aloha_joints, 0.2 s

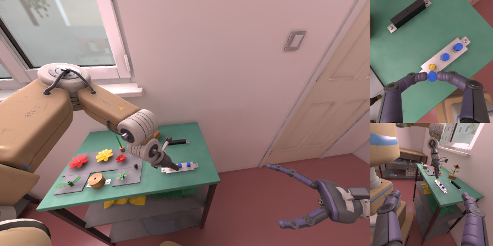R joints 38 49 -25 100 -71 38 116, 356 -154 167, -8 97 -21, 97 12 19, 126, tips 0 -74 146, 0 74 147. L joints 109 31 -118 130 -66 -27 -91, 392 216 49, 41 -4 -91, -11 -99 0, 14, tips 0 17 130, 0 -14 130. Torso joints 405. Base. Camera 112 30 529, 75 29 -60, 36 -93 0
[1.895, 0.545, -2.060, 2.276, -1.155, -0.466, -1.585, 0.11, 0.000, 0.017, 0.130, 0.000, -0.014, 0.130, 0.668, 0.857, -0.438, 1.749, -1.244, 0.663, 2.018, 1.00, 0.000, -0.074, 0.146, 0.000, 0.074, 0.147, 0.405, 0.000, 0.000, 0.000]

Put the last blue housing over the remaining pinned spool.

[1.838, 0.540, -2.064, 2.244, -1.136, -0.511, -1.614, 0.00, 0.000, 0.014, 0.129, 0.000, -0.010, 0.129, 0.667, 0.856, -0.440, 1.746, -1.243, 0.663, 2.014, 1.00, 0.000, -0.074, 0.146, 0.000, 0.074, 0.147, 0.406, 0.000, 0.000, 0.000]
